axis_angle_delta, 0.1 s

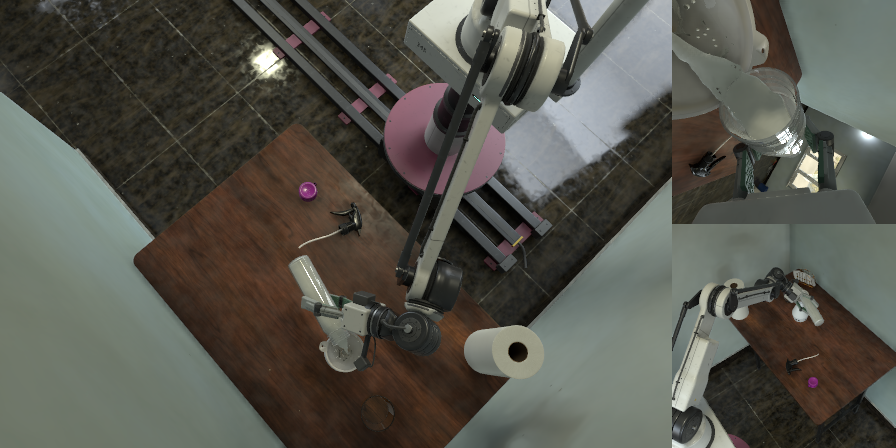R 820 194 207, 38 -76 -53, 61 -22 76, 48. Camera 864 295 1287, -17 -18 -97, -74 67 1

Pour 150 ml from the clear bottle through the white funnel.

position: 0.0 0.0 0.2; rotation: -0.73 0.68 -0.01 0.8; gripper: 4.3
